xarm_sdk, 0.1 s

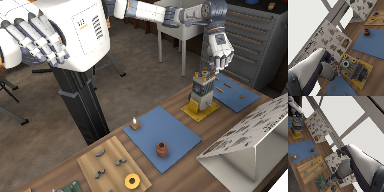R 292 -344 495, 0 0 -100, 100 0 0, 96, tips 15 -12 123, 21 106 124, 4 106 125, -13 107 122, -28 104 102. L 618 87 222, 0 1 -100, -53 85 1, 9, tips 15 -30 124, 15 -64 125, 6 -43 74, -10 -40 66, -22 -39 60. Base. Camera 659 -577 668, -37 65 -67, 91 41 -10
right.set_servo_cartesian([292.4, -344.0, 494.5, 179.9, 0.0, 89.9])
right.set_gripper_position(850)
right.move_thumb(14.9, -12.0, 123.1)
right.move_index(21.1, 105.6, 124.2)
right.move_middle(4.0, 106.3, 125.3)
right.move_ring(-12.5, 106.7, 121.6)
right.move_little(-28.1, 104.4, 102.2)
left.set_servo_cartesian([617.5, 87.4, 222.2, 179.7, 0.0, -148.2])
left.set_gripper_position(80)
left.move_thumb(14.8, -29.8, 124.4)
left.move_index(15.4, -64.2, 125.3)
left.move_middle(6.3, -43.4, 74.0)
left.move_ring(-9.8, -40.4, 65.7)
left.move_little(-21.5, -38.7, 59.5)
base.move(0.0, 0.0, 0.0)

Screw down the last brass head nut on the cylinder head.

right.set_servo_cartesian([292.3, -344.3, 494.5, 179.9, 0.0, 89.9])
left.set_servo_cartesian([617.5, 87.4, 221.2, 179.7, 0.0, -126.2])
left.set_gripper_position(77)
left.move_thumb(14.9, -29.1, 124.4)
left.move_index(15.8, -63.4, 125.3)
left.move_middle(6.6, -43.6, 73.7)
left.move_ring(-9.9, -40.3, 65.7)
left.move_little(-21.3, -38.7, 59.6)
